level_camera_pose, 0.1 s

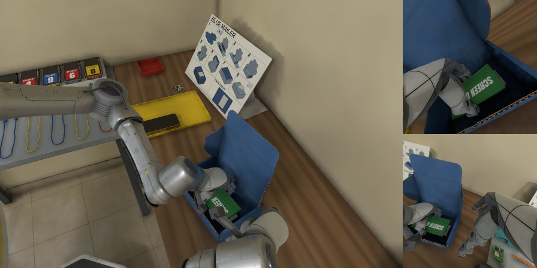R 109 606 268, -22 91 36, 86 2 50, 74, tips 9 -10 133, 16 112 134, 7 47 80, -11 44 71. L 42 757 426, -1 100 4, -83 1 -56, 74, tips 11 -6 134, 26 -96 135, 7 -96 135, -11 -46 60. Base. Camera 795, 0 74 68, 100 1 0
R527652317478591536586502550074t500500500i500500500m500500500r500500500 L511689357499600504417501444074t500500500i500500500m500500500r500500500 B500500500

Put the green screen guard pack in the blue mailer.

Ri500499500r500500499 L511690357499600504417501444059t501481499i499509500m500509499
